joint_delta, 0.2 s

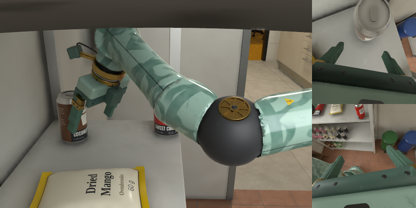R joints 88 36 -28 137 -124 116 -4, 372 -79 262, 33 67 -67, 89 -46 -3, 110. L joints 80 57 -49 75 -149 101 -10, 641 485 70, 43 9 -90, 19 -98 -1, 100. Torso joints 249. Camera 75 818 361, 68 -64 -37, -69 -73 0

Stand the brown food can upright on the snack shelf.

R501500500499500501500500 L547464458418514472486500
